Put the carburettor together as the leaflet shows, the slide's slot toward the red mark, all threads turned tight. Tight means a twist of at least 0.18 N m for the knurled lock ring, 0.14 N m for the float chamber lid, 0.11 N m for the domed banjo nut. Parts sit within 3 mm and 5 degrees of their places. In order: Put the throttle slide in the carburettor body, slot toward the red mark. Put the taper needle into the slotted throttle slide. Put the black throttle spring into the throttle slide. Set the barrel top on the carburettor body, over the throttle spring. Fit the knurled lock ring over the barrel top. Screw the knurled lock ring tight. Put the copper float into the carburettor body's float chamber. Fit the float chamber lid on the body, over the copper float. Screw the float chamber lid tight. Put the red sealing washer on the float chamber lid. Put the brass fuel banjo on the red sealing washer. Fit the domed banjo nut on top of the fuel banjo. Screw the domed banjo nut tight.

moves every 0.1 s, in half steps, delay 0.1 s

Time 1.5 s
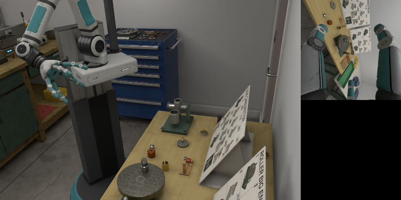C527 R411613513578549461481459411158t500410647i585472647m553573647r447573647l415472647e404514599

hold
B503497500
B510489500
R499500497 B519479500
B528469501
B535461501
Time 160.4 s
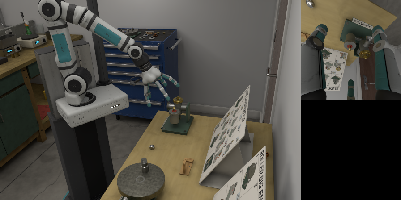C527 R504653560542591498572467561158t500410647i582473650m552572647r448572647l414472647e390543564

Rt500505502i501500499
Rt500505502m498497501r502497501
Rt500505502m498497501r502497501l504501501
Rt500505502m498497501r502497501
Rt500505502i501500499m498497501r502497501l504501501
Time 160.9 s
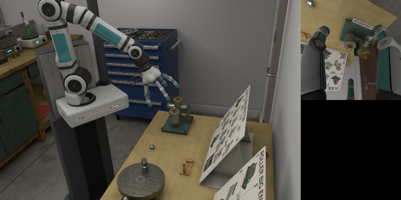C527 R504653560542591498572467561155t500415649i584473647m550569648r450569647l418473647e390543564

Rt500505502m498497501r502497501l504501501
Rt500505501m498497501r502497501l504501501
Rt500505501i501499499m498497501r502497501l504502501
Rt500505501m498497501r502497501l504502501
Rt500505501m498497501r502497501
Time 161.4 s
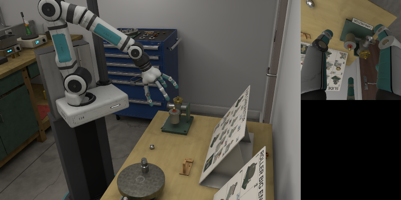C527 R504653560542591498572467561143t500423651i585473646m547565649r453565649l423475649e390543564

Rt500505501m498497501r502497501l504501501
Rt500505501i499500500m498497501r502497501l504501501 B499501500
Rt500505501m498497501r502497501 B497503499
Rt500505501i499501500m498497501r502497501l504501501 B493507497
R497498501t500505501i499501500m498497501r502497501l504501501 B489511495
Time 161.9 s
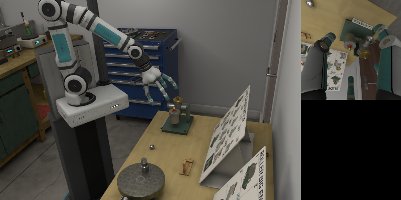C527 R504653560542591499572467561130t500431653i585472646m544561650r456561650l429477650e390543565

Rt500505501m498497501r502497501l504501501 B485515494
Rt500505501i498500501m498497501r502497501l504501501 B482519492
Rt500505501m498497501r502497501l504501501 B479523491
Rt500505500i499500500m498497500r502497500l504501500 B476526489
Rt500505501m498497501r502497501l504502501 B473529488
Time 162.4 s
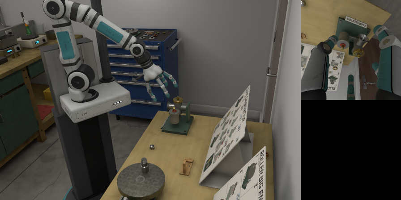C527 R505653568542591498573467560120t500438654i583473646m542557652r458557652l433478651e393543577

Rt500505500m498497500r502497500l504502500 B470532487
Rt500505500i499501500m498497500r502497500l504502500 B467534487
Rt500505500m498497500r502497500l504501500 B465536486
Rt500505500m498497500r502497500l504501500 B464538484
Rt500505500i498500500m498497500r502497500l504501500 B463540483
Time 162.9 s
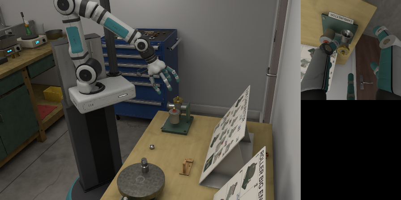C527 R511653587542591495576467556106t500446655i582473646m538552652r462552652l440481652e398543600

Rt500505500i498500500m498497500r502497500l504501500 B462541484
Rt500505500m498497500r503497500l504501500 B461542484
Rt500506499i498501500m498497500r503497500l504501500 B461542483
Rt500506499m498497500r502497500l504501500 B461541483
Rt500506499i498501500m498497500r502497500l504501500 B462540484
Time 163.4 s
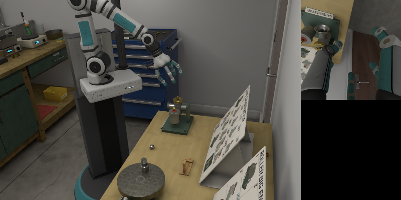C527 R518653607542591493579467551095t500453655i579474646m536549652r465549652l445482652e408543629

Rt500506499i498501500m498497500r502497500l504501500 B463540484
Rt500506499m497497500r502497500l504502500 B464539484
Rt500506499i498501500m497497500r502497500l504502500 B465536485
Rt500506499m498497500r502497500 B468534486
Rt500506499i498501501m498497500r502497500l504501500 B470532487
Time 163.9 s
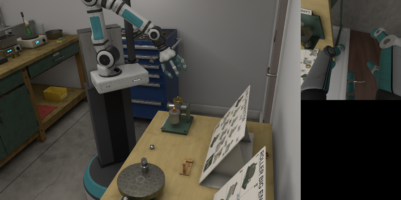C527 R528653630541591490583467546081t500464653i576475646m532544652r468544652l451484652e418543656

Rt500506499m498497500r502497500l504501500 B473529488
Rt500506498i498500500m498497500r502497500 B475526490
Rt500506498i499500500m498497500r502497500l504501500 B479522491
Rt500506498m498497500r502497500 B482519492
Rt500506498i499500500m498497500r502497500l504501500 B485515494
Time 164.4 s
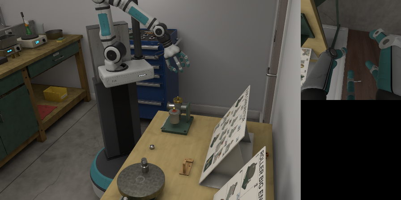C527 R535653644541591488584467543069t500473651i573476647m529540652r471540652l455485652e426543675

Rt500506498m498497500r502497500l504501500 B489512495
Rt500506498m498497500r502497500 B493507497
Rt500505498m498497500r502497500l504501500 B497503499
Rm498497499r502497499l504501499 B499503498
Rm498497500r502497500 B500506494
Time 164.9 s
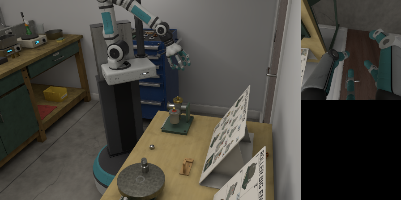C527 R538653649541591488585467541056t500482648i573476647m527536652r473536652l461487652e429543682

Rm498497499r502497499l503502499 B500512490
Rm498497500r502497500l503501500 B500518486
Rm498497500r502497500 B500524481
Rm498497500r502497500l503501500 B500529476
Rm498497499r502497499l503501499 B500534472
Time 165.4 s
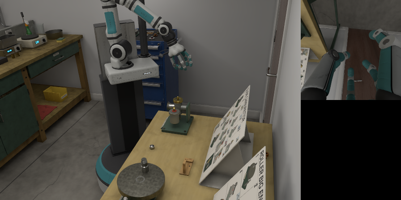C527 R542653647540590486587467538048t500483647i573476647m524532652r476532652l465489651e436543684

Rm498497499r502497499l503501499 B500538468
Rm498497499r502497499l503501499 B500542464
Rl502501500 B500546461
Rm498498500r502498500l502501500 B501550458
Rl502501500 B501554456
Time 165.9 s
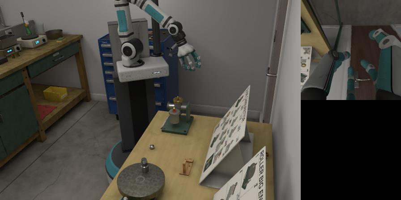C527 R555653641538590482590467528043t500483647i573476647m521529651r479529651l469490650e455543691

Rm498498500r501498500l502501500 B501557453
Rm498498500r502498500l503501500 B501559451
Rm498497499r502498499 B501560450
Rm498497499r502498499l503501499 B501562449
Rm498497499r502497499l503501499 B502563447
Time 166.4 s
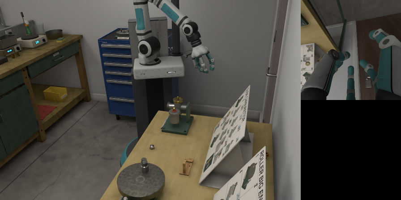C527 R573653629535591475594467512038t500483647i573476647m519526651r481526651l472491650e484543695

Rr501498500l503501499 B502563447
Rm499498500 B502563447
Rm499498500r501498500l503501500 B501563448
Rm499498500 B501562448
Rm498498499r502498499l503501499 B501560450
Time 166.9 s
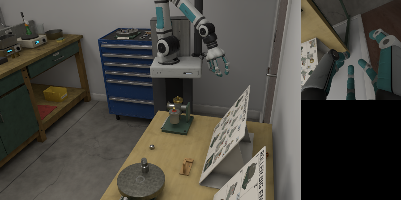C527 R592653610529591469594467491033t500483647i573476647m516522650r483523650l476492649e516543694

Rm498497499r502498499l503501499 B501558451
Rl503501499 B501555454
Rr501498500l503501499 B501553456
Rm498498500r501498500l503501499 B501549459
Rm498498500l503501499 B501545462
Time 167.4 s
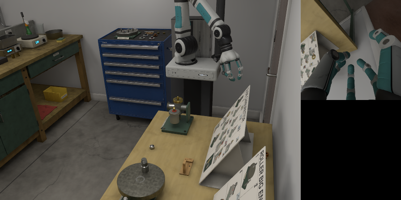C527 R605653592523591464591467475028t500483647i573476647m514519649r485521649l480493648e545543688

Rm498498499r502498499 B500541466
Rm498497499r502498499l503501499 B500537469
Rm498497499r502498499 B500532473
Rr501498500 B500527477
Rm498497499r501498500 B500522482
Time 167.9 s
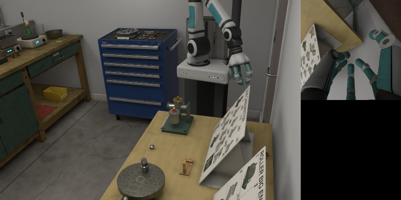C527 R611653577518591461587467464023t500483647i573476647m511516648r487518648l483495647e564543681

B500516487
Rr502497499 B499511491
hold
Rr502497499
hold
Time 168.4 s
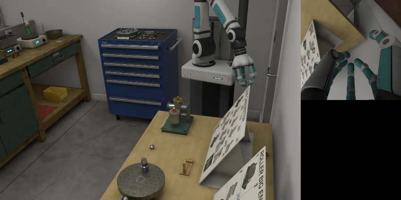C527 R613653572516591461585467460019t500484647i573476647m510514647r489516648l484495647e570543678

hold
hold
hold
hold
hold
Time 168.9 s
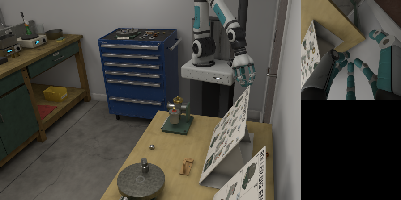C527 R613653572516591461586467460017t500484647i573476647m510513647r490513647l484495647e570543677

R501508489500508500500
R505520473501516503500
R511536454500524504500
R514546442499532506500
R515550436496538507500
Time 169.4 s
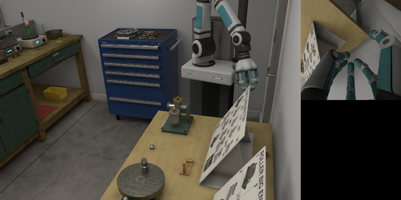C527 R615659565508591459580469448017t500484647i573476647m510513647r490513647l484495647e574542668

R514550433496540507500
R515552431495540506500
R517554428491542504500
R510550424491538504500
R502544422491530504500
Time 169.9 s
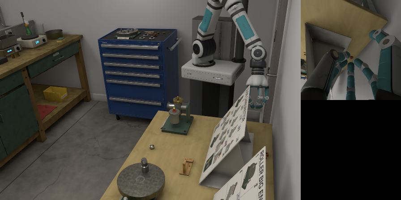C527 R619672548489589457561471426017t500484647i573476647m510513647r490513647l484495647e589547641

R492534424492520503500
R487524426495512502500
R481514429497508501500
R477510432
R476510433
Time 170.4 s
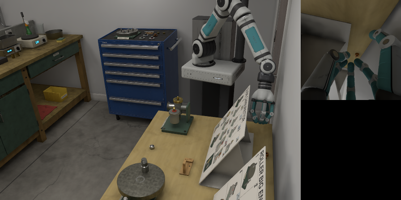C527 R617681527479587456547469417017t500484647i573476647m510513647r490513647l484495647e596557622

R478510434
R478508434
R478508434
R478508434
R478508434
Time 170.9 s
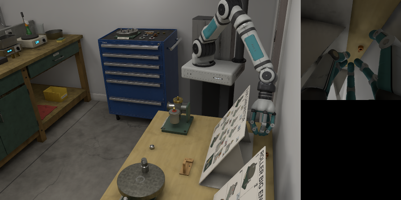C527 R610685507479587456547469417017t500484647i573476647m510513647r490513647l484495647e596565611

R479508442
R482506452
R490502472
R496498491
hold
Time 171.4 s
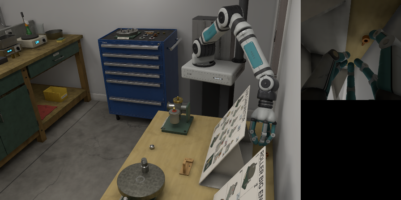C527 R606687494479587456547469417017t500484647i573476647m510513647r490513647l484495647e594573602

R499496502
hold
R497500494
R492502480
R487506468
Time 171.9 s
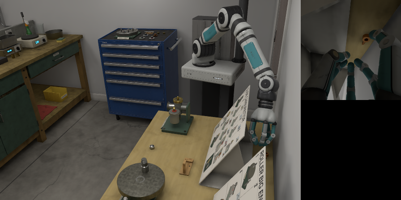C527 R606687492479587455547469417017t500484647i573476647m510513647r490513647l484495647e594574601

R487506464
R490508468497500501500
R492510476
R493514487
R497514496
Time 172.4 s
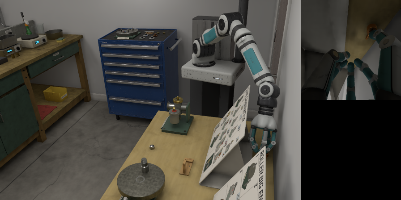C527 R603690484478586455547469418017t500484647i573476647m510513647r490513647l484495647e594580596

R499510502
hold
Ri501500500
hold
hold
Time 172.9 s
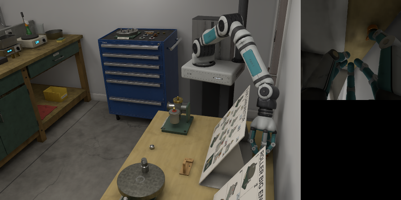C527 R603691483479587455547469418017t500484647i571477647m510513647r490513647l484495647e593582595

R500502504
R502500510
R505498516i501499500
R509498525
R511498535
R512498542
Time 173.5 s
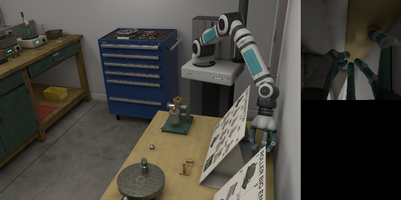C527 R604691486479587455547468418017t500484647i570478647m510513647r490513647l484495647e594580596

R515498544
R515498544
R515498544i501499500
R514498543
R515498544
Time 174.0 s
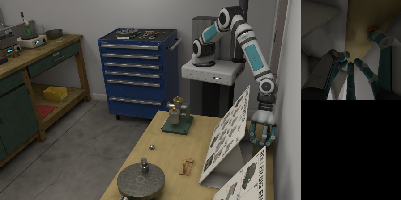C527 R608691497479586454547468418017t500484647i570478647m510513647r490513647l484495647e596574602

R514498543
R514498543
R515498544
R515498544
R514498543
